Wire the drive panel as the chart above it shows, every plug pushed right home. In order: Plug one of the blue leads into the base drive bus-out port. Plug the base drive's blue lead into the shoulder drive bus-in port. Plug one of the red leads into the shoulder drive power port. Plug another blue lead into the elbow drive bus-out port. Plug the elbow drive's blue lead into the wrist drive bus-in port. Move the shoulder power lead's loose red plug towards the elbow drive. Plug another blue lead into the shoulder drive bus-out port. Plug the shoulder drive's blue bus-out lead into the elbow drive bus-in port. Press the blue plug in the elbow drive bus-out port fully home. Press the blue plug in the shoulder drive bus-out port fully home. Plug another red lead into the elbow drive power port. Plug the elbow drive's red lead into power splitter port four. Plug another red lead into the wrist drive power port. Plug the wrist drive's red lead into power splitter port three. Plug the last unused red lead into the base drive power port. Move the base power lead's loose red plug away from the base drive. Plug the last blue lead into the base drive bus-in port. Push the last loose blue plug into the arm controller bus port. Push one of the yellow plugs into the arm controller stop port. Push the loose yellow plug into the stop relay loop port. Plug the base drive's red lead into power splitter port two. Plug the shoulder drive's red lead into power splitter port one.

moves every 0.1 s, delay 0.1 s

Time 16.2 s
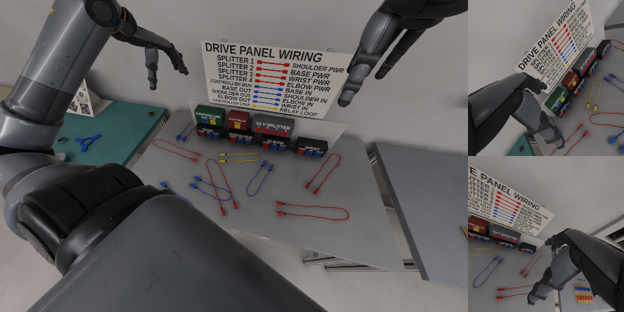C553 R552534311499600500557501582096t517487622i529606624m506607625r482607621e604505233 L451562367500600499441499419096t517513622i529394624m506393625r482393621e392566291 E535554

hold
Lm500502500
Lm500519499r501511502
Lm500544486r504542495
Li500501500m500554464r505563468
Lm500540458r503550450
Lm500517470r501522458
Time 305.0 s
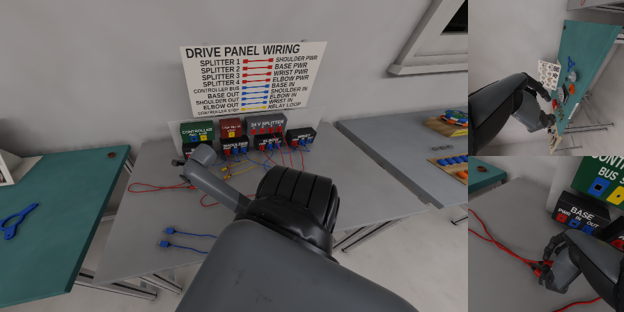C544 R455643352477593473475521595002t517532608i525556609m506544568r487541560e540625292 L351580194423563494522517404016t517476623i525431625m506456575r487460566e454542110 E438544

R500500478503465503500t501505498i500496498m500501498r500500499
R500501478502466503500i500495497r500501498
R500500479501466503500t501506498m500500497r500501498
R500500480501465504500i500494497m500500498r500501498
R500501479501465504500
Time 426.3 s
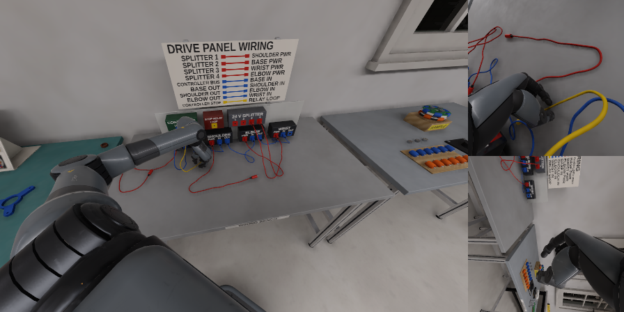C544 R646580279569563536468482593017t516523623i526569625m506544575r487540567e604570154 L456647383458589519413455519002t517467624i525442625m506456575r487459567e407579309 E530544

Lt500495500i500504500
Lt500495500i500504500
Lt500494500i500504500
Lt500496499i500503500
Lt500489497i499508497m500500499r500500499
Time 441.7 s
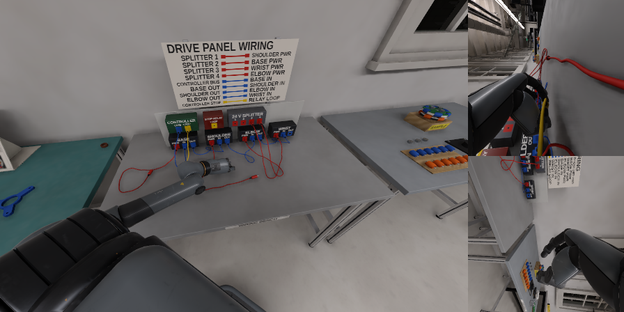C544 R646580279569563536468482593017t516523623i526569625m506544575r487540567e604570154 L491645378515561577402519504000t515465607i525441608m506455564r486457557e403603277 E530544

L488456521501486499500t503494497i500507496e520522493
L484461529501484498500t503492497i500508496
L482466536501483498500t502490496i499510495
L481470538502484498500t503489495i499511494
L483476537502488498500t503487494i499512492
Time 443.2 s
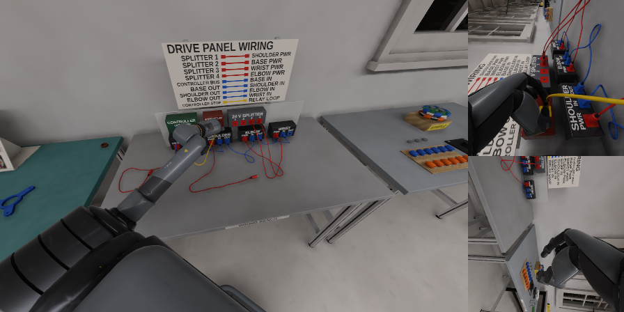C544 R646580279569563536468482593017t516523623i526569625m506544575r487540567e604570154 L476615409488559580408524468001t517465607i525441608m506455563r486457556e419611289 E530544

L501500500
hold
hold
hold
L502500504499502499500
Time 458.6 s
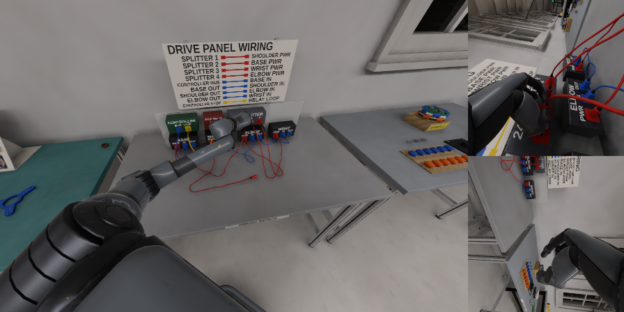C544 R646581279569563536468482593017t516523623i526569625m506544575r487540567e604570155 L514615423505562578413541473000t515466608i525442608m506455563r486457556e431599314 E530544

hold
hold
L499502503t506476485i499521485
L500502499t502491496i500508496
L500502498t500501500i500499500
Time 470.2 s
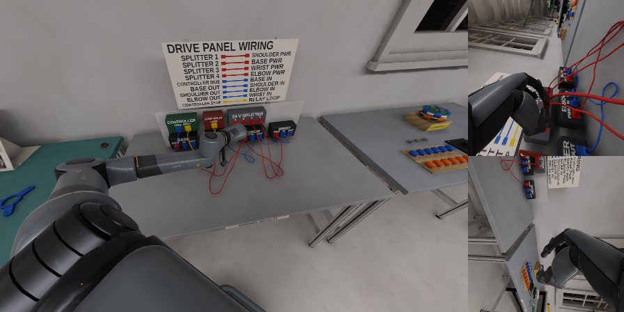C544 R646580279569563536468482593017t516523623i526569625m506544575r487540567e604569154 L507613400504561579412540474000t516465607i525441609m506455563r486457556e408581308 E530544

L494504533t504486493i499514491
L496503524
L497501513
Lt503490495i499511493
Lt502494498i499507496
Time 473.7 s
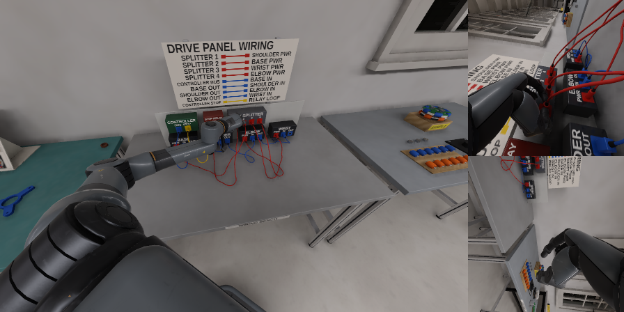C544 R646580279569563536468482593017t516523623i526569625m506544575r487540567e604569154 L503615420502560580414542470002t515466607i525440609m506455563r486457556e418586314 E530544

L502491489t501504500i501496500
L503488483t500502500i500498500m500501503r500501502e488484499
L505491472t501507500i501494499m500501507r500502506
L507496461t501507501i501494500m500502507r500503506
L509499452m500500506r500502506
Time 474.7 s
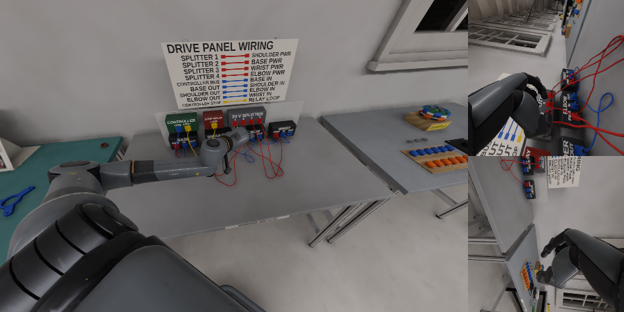C544 R646580279569563536468482593017t516523623i526569625m506544575r487540567e604569154 L508611384502560580414542470016t517476608i526431609m506457574r487460566e404580305 E530544

L470491469
L467491482e477458478
L466492488e480453477
Re500499500 L469493491e485457477
L472493493500501501500e485477472
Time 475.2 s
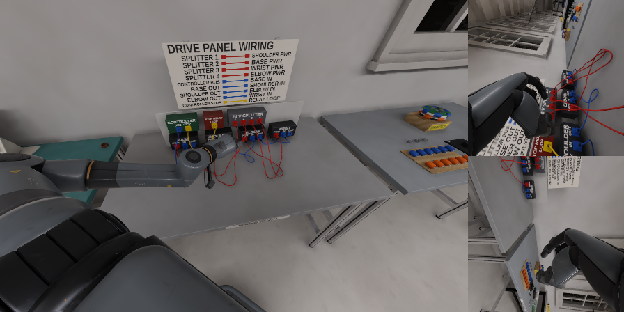C544 R646580279569563536468482593017t516523623i526569625m506544575r487540567e604569154 L493606369502560580414542470016t517476608i526431609m506457574r487460566e391561292 E530544

Re500503501 L471492494e484499463
L463490494e482511449
L453488492e484515436
L447486490
L445486489
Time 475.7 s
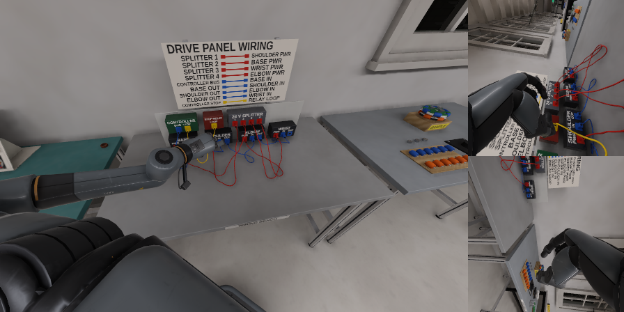C544 R646581279569563536468482593017t516523623i526569625m506544575r487540567e604570154 L474601364503561580414542471016t517476608i526431609m506457574r487460566e383559268 E530544

L451487490500498501500
L463490493500497502500
L471492495500497502500e505505472
L471493495499496503500e507512473
L460493493498492505500e511514469
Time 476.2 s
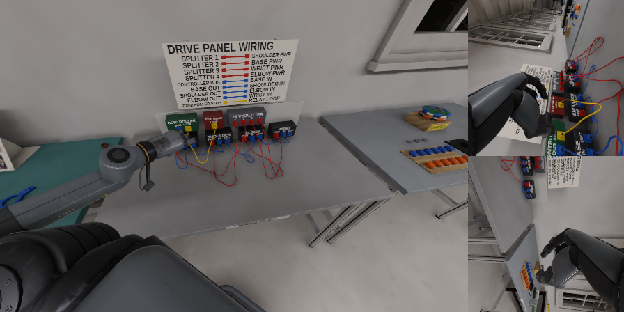C544 R646580279569563536468482593017t516523623i526569625m506544575r487540567e604570154 L451594359499560580414540469016t517476608i526431609m506457574r487460566e383564241 E530544

L452489490498490506500e514513466
L449487489498489507500e515512468
L449486489497489507500e515514474
L449486490497489507500e515518480
L449486490497488507500e515522487
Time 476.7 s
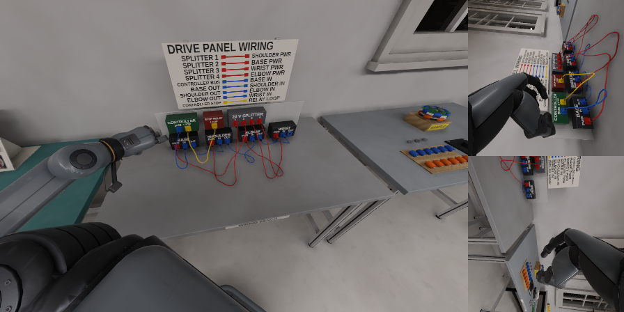C544 R646580279569563536468482593017t516523623i526569625m506544575r487540567e604570154 L426588353479562576417530453016t517476608i526431609m506457574r487460566e391573224 E530544

L451486491497489506500e514526495
L455488491497491505500e512527502
L464490492498494503500e509523505
L473492495498496502500e505517506
L485495498e502509505
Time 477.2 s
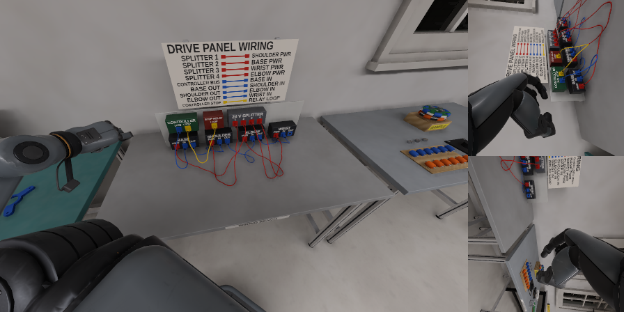C544 R646580279569563536468482593017t516523623i526569625m506544575r487540567e604570154 L401582348461563568424520438016t517476608i526431609m506457574r487460566e398586221 E530544

L495498499500499501500e501503502
hold
hold
hold
hold
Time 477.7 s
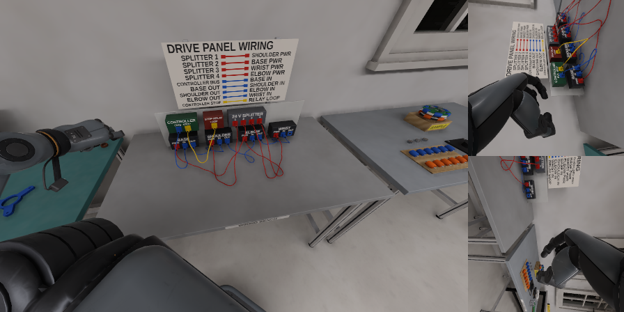C544 R646580279569563536468482593017t516523623i526569625m506544575r487540567e604570154 L397581347459563567425518437016t517476608i526431609m506457574r487460566e399588223 E530544

hold
hold
L500500500
hold
hold
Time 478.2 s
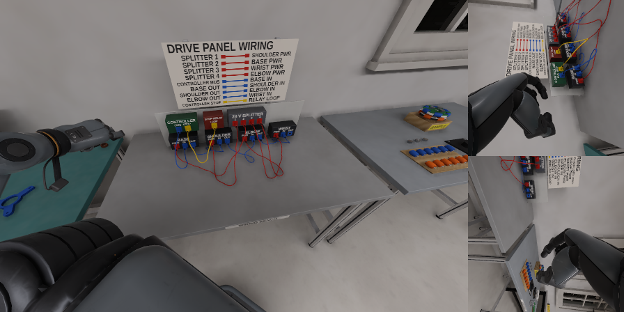C544 R646580279569563536468482593017t516523623i526569625m506544575r487540567e604570154 L397581347459563567425518437016t517476608i526431609m506457574r487460566e399588222 E530544

hold
hold
hold
hold
hold
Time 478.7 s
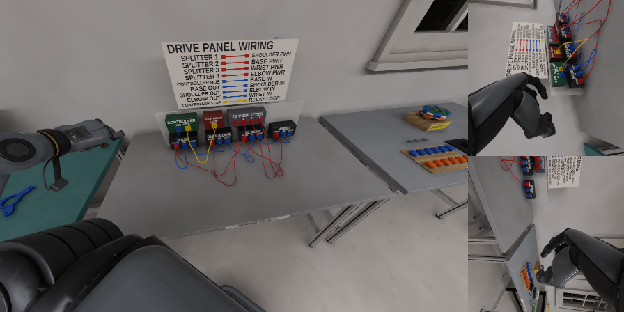C544 R646580279569563536468482593017t516523623i526569625m506544575r487540567e604570154 L397581347459562567425518437016t517476608i526431609m506457574r487460566e399588222 E530544

done
